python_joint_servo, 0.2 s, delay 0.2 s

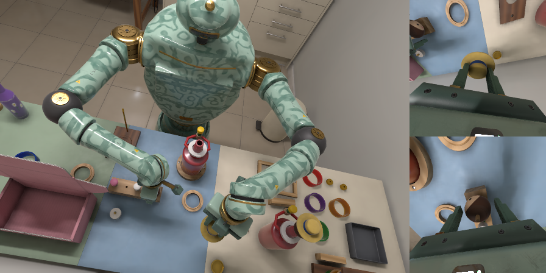R joints 106 22 -101 95 -117 96 -44, 511 -69 859, -1 0 -100, 100 -4 -1, 73. L joints 113 26 -86 75 128 -110 55, 627 131 1012, 17 -10 -98, 50 86 0, 39. Torso joints 228. Base. Camera 735 -12 1678, -50 11 -86, -11 98 18
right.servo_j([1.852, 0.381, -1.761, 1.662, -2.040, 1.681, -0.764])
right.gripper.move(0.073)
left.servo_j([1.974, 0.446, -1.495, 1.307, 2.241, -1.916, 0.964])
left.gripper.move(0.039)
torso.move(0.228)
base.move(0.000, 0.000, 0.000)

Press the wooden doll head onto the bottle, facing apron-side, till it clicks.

right.servo_j([1.851, 0.380, -1.760, 1.660, -2.037, 1.681, -0.765])
right.gripper.move(0.013)
left.servo_j([1.974, 0.447, -1.495, 1.308, 2.241, -1.916, 0.964])
left.gripper.move(0.029)
